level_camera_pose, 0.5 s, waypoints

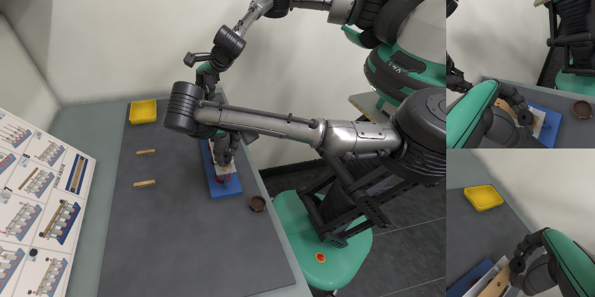R -53 390 632, 0 100 -1, -53 0 85, 27, tips 16 27 124, 24 68 125, 6 68 125, -11 42 56, -22 42 51. L 4 387 361, 1 100 0, -48 1 -88, 26, tips 16 -24 125, 24 -66 126, 7 -65 125, -10 -43 56, -22 -41 51. Base. Camera 551, 0 71 70, 100 0 0
R487597408500600499447500585027t500500500i500500500m500500500r500500500l500500500 L501597340501600500452501412026t500500500i500500500m500500500r500500500l500500500 B500500500

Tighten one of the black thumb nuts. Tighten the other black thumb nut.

R487597408500600500401500510037t500494500i500505500m500505500r500498506l500498504 L501597340500600499541499409038t499504500i500493500m500493500r500502506l500501504
